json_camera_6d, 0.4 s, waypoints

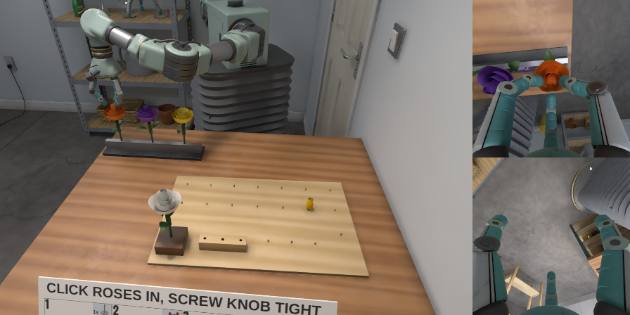R -444 -697 1537, 0 81 58, 34 55 -77, 142, tips 0 -82 147, 71 41 147, -71 41 147. L -413 -189 1070, -3 82 57, -94 17 -30, 30, tips 0 23 146, 20 -12 146, -20 -12 146. Base. Camera 672, 0 -81 -58
{"right": {"position": [-0.444, -0.697, 1.537], "rotation": [0.941, -0.200, 0.274, 0.339, 0.546, -0.766], "gripper": 0.142, "thumb": [0.000, -0.082, 0.147], "index": [0.071, 0.041, 0.147], "middle": [-0.071, 0.041, 0.147]}, "left": {"position": [-0.413, -0.189, 1.070], "rotation": [0.340, 0.541, -0.769, -0.940, 0.170, -0.296], "gripper": 0.030, "thumb": [0.000, 0.023, 0.146], "index": [0.020, -0.012, 0.146], "middle": [-0.020, -0.012, 0.146]}, "base": [0.000, 0.000, 0.000]}

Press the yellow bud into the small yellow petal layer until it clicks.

{"right": {"position": [-0.443, -0.697, 1.537], "rotation": [0.941, -0.198, 0.275, 0.339, 0.546, -0.766], "gripper": 0.142, "thumb": [0.000, -0.082, 0.147], "index": [0.071, 0.041, 0.147], "middle": [-0.071, 0.041, 0.147]}, "left": {"position": [-0.269, -0.169, 0.995], "rotation": [0.402, 0.530, -0.747, -0.915, 0.204, -0.348], "gripper": 0.030, "thumb": [0.000, 0.023, 0.146], "index": [0.021, -0.012, 0.146], "middle": [-0.019, -0.012, 0.146]}, "base": [0.000, 0.000, 0.000]}
